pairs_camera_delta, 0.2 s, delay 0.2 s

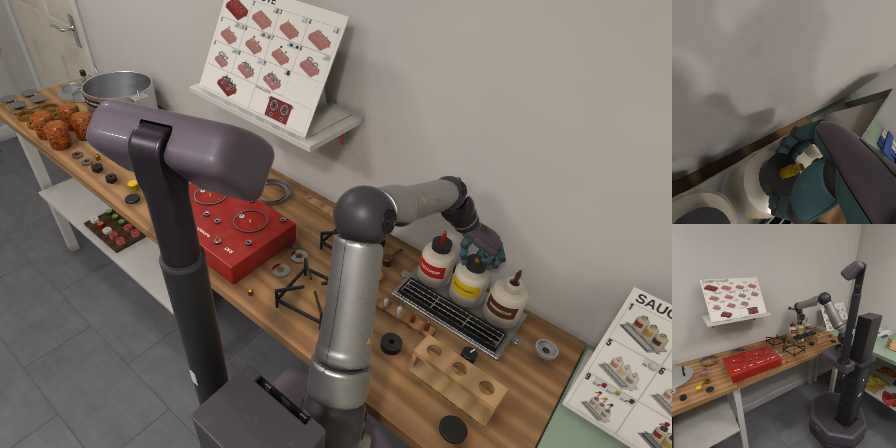R 355 94 1159, -5 75 66, 98 15 -10, 44, tips 10 18 124, 25 76 125, 6 77 125, -11 43 56, -22 42 51. Base. Camera 942, 5 -76 -65

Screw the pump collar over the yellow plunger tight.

position x=+0 y=+0 z=-1 rotation rx=+0.1 ry=-2.9 rz=-2.4 grip=-15 thumb thumb_x=+14 thumb_y=+23 thumb_z=-5 index index_x=-2 index_y=-12 index_z=-2 middle middle_x=-1 middle_y=-11 middle_z=-2 ring ring_x=+0 ring_y=-1 ring_z=+0 little little_x=+0 little_y=+0 little_z=+0 | base forward=+0 left=+0 turn_left=+0.0
